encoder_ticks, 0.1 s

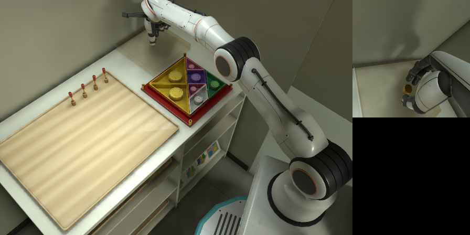R joints 32 68 38 -44 54 38, 762 -518 72, 0 0 -100, 36 -93 0, 38, tips 22 38 176, 34 97 178, 9 98 177, -14 57 93, -30 56 84. Torso joints 530. Base. Camera 277 496 1044, 19 -55 -81, -92 -38 4
2416,2826,2484,1544,2658,2484,38,22,38,176,34,97,178,9,98,177,-14,57,93,-30,56,84,530,0,0,2048

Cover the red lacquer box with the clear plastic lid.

2415,2834,2489,1541,2643,2500,21,23,53,173,33,89,177,9,90,175,-14,57,89,-30,56,81,530,0,0,2048
